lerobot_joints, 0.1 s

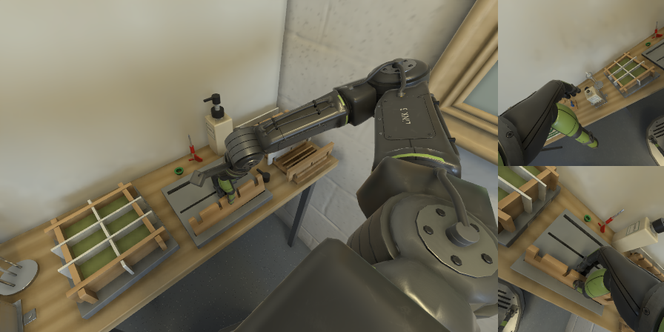R joints 95 65 -115 128 54 -64 77, 388 -242 829, -22 3 -97, 97 -5 -22, 8, tips 14 34 124, 23 56 126, 6 56 125, -10 43 56, -22 41 51. L joints 27 116 32 135 -58 86 -127, 250 260 1176, 0 0 -100, -100 0 0, 96, tips 15 12 123, 21 -106 124, 4 -106 125, -13 -107 122, -28 -104 102. Torso joints 370. Base. Head -41 47. Camera 80 -52 1338, 51 -45 -73, -66 -75 0
{"right_j1.pos": 95.3, "right_j2.pos": 65.1, "right_j3.pos": -115.3, "right_j4.pos": 128.2, "right_j5.pos": 54.3, "right_j6.pos": -64.1, "right_j7.pos": 76.6, "right_grip.pos": 8, "right_thumb_x.pos": 14.5, "right_thumb_y.pos": 33.5, "right_thumb_z.pos": 124.2, "right_index_x.pos": 23.2, "right_index_y.pos": 56.0, "right_index_z.pos": 125.8, "right_middle_x.pos": 6.3, "right_middle_y.pos": 56.1, "right_middle_z.pos": 125.3, "right_ring_x.pos": -10.0, "right_ring_y.pos": 43.3, "right_ring_z.pos": 55.7, "right_little_x.pos": -21.8, "right_little_y.pos": 41.5, "right_little_z.pos": 51.1, "left_j1.pos": 27.1, "left_j2.pos": 115.9, "left_j3.pos": 32.0, "left_j4.pos": 135.1, "left_j5.pos": -57.7, "left_j6.pos": 85.5, "left_j7.pos": -126.5, "left_grip.pos": 100, "left_thumb_x.pos": 15.0, "left_thumb_y.pos": 12.0, "left_thumb_z.pos": 123.1, "left_index_x.pos": 21.1, "left_index_y.pos": -105.6, "left_index_z.pos": 124.2, "left_middle_x.pos": 4.0, "left_middle_y.pos": -106.2, "left_middle_z.pos": 125.3, "left_ring_x.pos": -12.6, "left_ring_y.pos": -106.9, "left_ring_z.pos": 121.5, "left_little_x.pos": -28.2, "left_little_y.pos": -104.4, "left_little_z.pos": 102.2, "t1.pos": 370.2, "forward.pos": 0.0, "left.pos": 0.0, "turn_left.pos": 0.0, "pan.pos": -41.0, "tilt.pos": 47.1}

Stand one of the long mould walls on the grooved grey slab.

{"right_j1.pos": 95.2, "right_j2.pos": 67.4, "right_j3.pos": -118.4, "right_j4.pos": 133.8, "right_j5.pos": 42.6, "right_j6.pos": -64.0, "right_j7.pos": 83.7, "right_grip.pos": 0, "right_thumb_x.pos": 15.4, "right_thumb_y.pos": 45.1, "right_thumb_z.pos": 120.8, "right_index_x.pos": 22.1, "right_index_y.pos": 49.7, "right_index_z.pos": 123.6, "right_middle_x.pos": 5.5, "right_middle_y.pos": 50.6, "right_middle_z.pos": 123.3, "right_ring_x.pos": -10.2, "right_ring_y.pos": 43.6, "right_ring_z.pos": 55.5, "right_little_x.pos": -21.4, "right_little_y.pos": 41.5, "right_little_z.pos": 51.1, "left_j1.pos": 27.1, "left_j2.pos": 116.1, "left_j3.pos": 32.1, "left_j4.pos": 134.9, "left_j5.pos": -57.5, "left_j6.pos": 85.6, "left_j7.pos": -126.6, "left_grip.pos": 100, "left_thumb_x.pos": 15.0, "left_thumb_y.pos": 12.0, "left_thumb_z.pos": 123.1, "left_index_x.pos": 21.1, "left_index_y.pos": -105.6, "left_index_z.pos": 124.2, "left_middle_x.pos": 4.0, "left_middle_y.pos": -106.2, "left_middle_z.pos": 125.3, "left_ring_x.pos": -12.6, "left_ring_y.pos": -106.9, "left_ring_z.pos": 121.5, "left_little_x.pos": -28.2, "left_little_y.pos": -104.4, "left_little_z.pos": 102.2, "t1.pos": 369.2, "forward.pos": -0.1, "left.pos": -0.1, "turn_left.pos": 0.0, "pan.pos": -41.0, "tilt.pos": 47.1}
